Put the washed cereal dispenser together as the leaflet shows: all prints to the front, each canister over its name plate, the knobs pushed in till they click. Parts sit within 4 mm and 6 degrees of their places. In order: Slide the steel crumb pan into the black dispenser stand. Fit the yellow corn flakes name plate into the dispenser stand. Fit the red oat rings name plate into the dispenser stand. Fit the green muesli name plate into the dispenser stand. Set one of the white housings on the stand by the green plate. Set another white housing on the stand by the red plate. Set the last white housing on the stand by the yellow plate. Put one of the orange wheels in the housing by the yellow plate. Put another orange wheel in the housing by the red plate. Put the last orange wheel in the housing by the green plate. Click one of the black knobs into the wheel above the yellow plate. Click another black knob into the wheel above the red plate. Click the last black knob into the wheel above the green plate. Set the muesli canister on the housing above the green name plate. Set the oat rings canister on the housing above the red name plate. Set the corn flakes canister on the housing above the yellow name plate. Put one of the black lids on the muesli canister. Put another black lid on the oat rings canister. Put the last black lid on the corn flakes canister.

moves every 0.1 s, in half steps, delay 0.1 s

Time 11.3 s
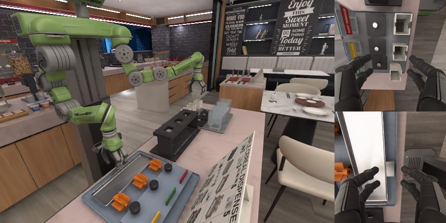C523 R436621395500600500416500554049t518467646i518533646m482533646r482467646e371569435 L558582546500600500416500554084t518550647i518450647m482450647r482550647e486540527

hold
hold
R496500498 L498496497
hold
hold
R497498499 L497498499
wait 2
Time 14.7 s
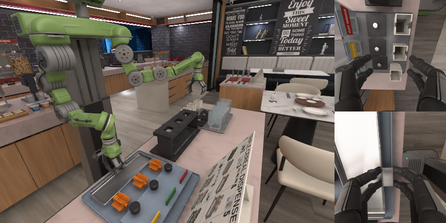C523 R433632397500600499415500553021t518476646i518513646m482512646r482475646e367572438 L558582545500600500416500554084t518550647i518450647m482450647r482550647e486540527

R499462536500498500500
R502460567
R520472587500498500500
R539488591
R552498593
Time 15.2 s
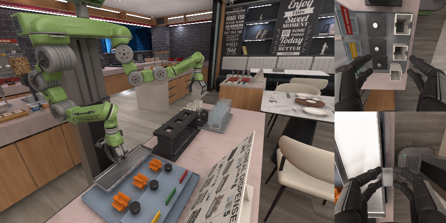C523 R436624411499600499415499552021t518476646i518513646m482512645r482475646e364571434 L558582546500600500416500554084t518550647i518450647m482450647r482550647e486540527

R556500592
R558498591
R556498592
R556498592
R556496592
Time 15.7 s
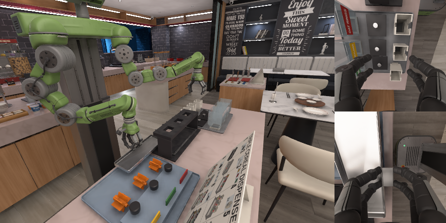C523 R451624436498600499415499552021t518476646i518512646m482512645r482475646e378574430 L558582545500600500416500554084t518550647i518450647m482450647r482550647e486540527

R557496594e569498515
R558498591
R558498591
R556498592501500497500
R556500592499500498500
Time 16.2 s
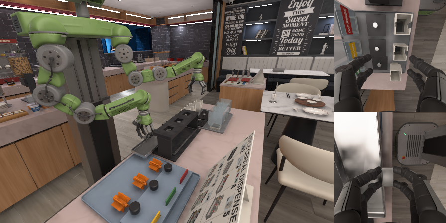C523 R466625461498600499415499552021t518476646i518512646m482512645r482475646e397573437 L558582545500600500416500554084t518550647i518450647m482450647r482550647e486540527

R557506589497500499500
R548508576497500499500
R535508558497500499500
R518504531
hold
